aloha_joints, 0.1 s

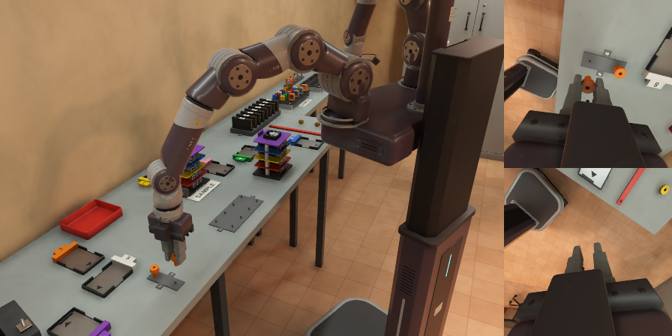R joints 18 20 34 102 0 24 -78, 391 -292 1068, 0 0 -100, 87 -50 0, 21. L joints 73 58 30 59 0 33 41, 196 645 933, 0 1 -100, 91 41 0, 23. Torso joints 887. Base. Camera -555 1022 1604, 67 -57 -47, -66 -75 -4
[1.280, 1.015, 0.524, 1.023, -0.001, 0.572, 0.709, 0.24, 0.308, 0.353, 0.594, 1.775, 0.002, 0.418, -1.362, 0.22, 0.887, 0.000, 0.000, 0.000]

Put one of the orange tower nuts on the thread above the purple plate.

[1.201, 0.811, 0.625, 1.218, -0.001, 0.489, 0.833, 0.00, 0.308, 0.353, 0.594, 1.775, 0.003, 0.419, -1.361, 0.22, 0.887, 0.000, 0.000, 0.000]
